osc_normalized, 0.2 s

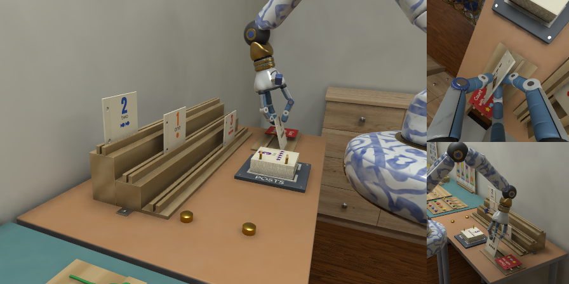R 414 -189 92, -34 1 -94, 94 1 -34, 15, tips 0 -18 146, 12 7 146, -12 7 146. Base. Camera 277 701 301, 34 -89 -31, -93 -37 5

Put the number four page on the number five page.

[0.000, 0.000, 0.000, 0.000, 0.000, 0.000, 0.67, 0.000, 0.000, 0.000, 0.000, 0.000, 0.000, -0.007, 0.004, 0.000, 0.000, 0.000, 0.000]
